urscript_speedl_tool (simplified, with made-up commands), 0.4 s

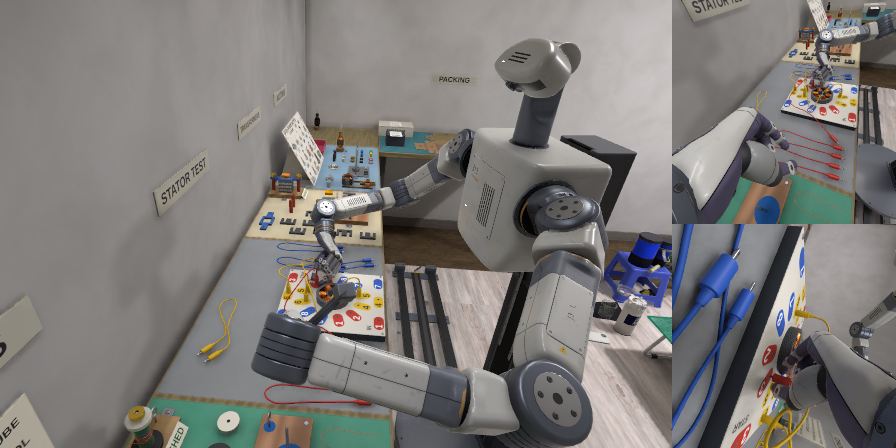R -31 699 926, -50 58 -64, 82 7 -57, 5, tips 15 32 124, 15 61 125, 7 44 71, -10 41 63, -21 39 59. L -19 517 483, 41 87 29, 58 0 -82, 8, tips 15 -30 125, 15 -63 125, 6 -43 74, -10 -40 66, -22 -39 60. Base. Camera 744, 2 48 88, 100 -3 0

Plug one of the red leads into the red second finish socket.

right: speedl(in_tool([-0.024, -0.004, -0.003, -0.11, 0.18, 0.13]), a=5)
right: rq_move(240)
right: set_thumb([0.000, 0.000, 0.000])
right: set_index([0.000, 0.000, 0.000])
right: set_middle([0.000, 0.000, 0.005])
right: set_ring([0.000, 0.000, 0.006])
right: set_little([0.000, 0.000, 0.000])
left: speedl(in_tool([0.000, 0.000, 0.000, 0.00, 0.00, 0.00]), a=5)
left: rq_move(233)
left: set_thumb([0.000, 0.000, 0.000])
left: set_index([0.000, 0.000, 0.000])
left: set_middle([0.000, 0.000, 0.000])
left: set_ring([0.000, 0.000, 0.000])
left: set_little([0.000, 0.000, 0.000])
set_base([0.000, 0.000, 0.000])
